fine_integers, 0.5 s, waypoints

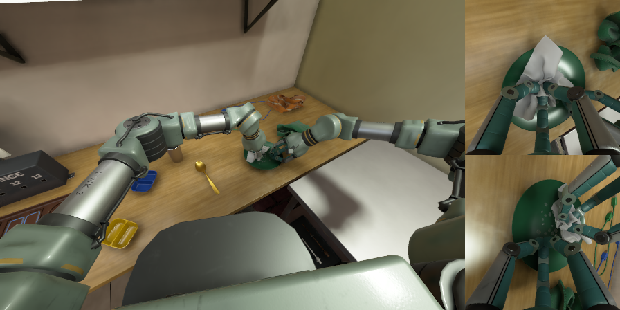R 506 -256 823, 25 55 -80, 95 0 30, 0, tips 0 -6 146, 7 4 147, -6 6 147. L 537 -190 830, 23 -33 -92, 53 -75 40, 3, tips 0 9 146, 8 -5 146, -8 -5 145. Base. Head -9 49. Camera 103 -14 1326, 65 -10 -75, -15 -99 0
50589,-25587,82324,-18937,-20754,-8994,0,0,-558,14562,709,446,14737,-572,553,14679,53724,-19009,82989,26114,8309,1741,312,0,924,14633,828,-516,14591,-845,-475,14541,0,0,0,-1490,8485

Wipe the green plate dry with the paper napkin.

50581,-25662,81796,-18889,-20754,-8978,0,0,-62,14368,-92,29,14336,68,-87,14304,53062,-19024,82533,26114,8325,1733,0,0,709,14482,513,-238,14422,-647,-405,14401,-30,33,-1,-1510,8479
